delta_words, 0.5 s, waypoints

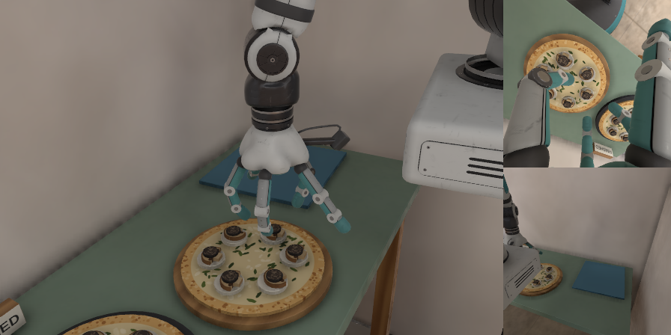R 18 395 591, 0 100 0, -80 0 -60, 76, tips 0 -45 146, 112 -36 130, 27 37 146, -27 38 146, -106 -34 135. Base. Camera 574, -2 47 88, 100 5 0

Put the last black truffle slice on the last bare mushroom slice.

R right 2 up 20 away 1 tipaway 0 open 4t500498500i502499498m501502500r499502500l496499496
